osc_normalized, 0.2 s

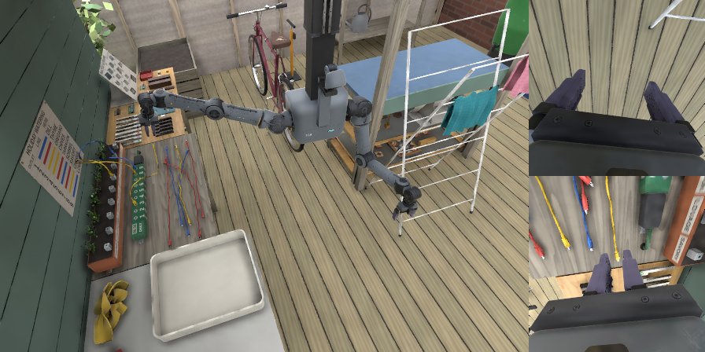R -78 -946 957, 0 -23 -97, 26 -94 22, 22. L 492 391 441, 0 0 -100, 0 100 0, 94. Base. Camera 1355 -495 1976, -67 7 -74, 20 98 -9

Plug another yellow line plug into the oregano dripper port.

[0.000, 0.000, 0.000, 0.000, 0.000, 0.000, 0.54, 0.000, 0.000, 0.000, 0.000, 0.000, 0.000, -1.00, -0.267, -0.023, 0.000]
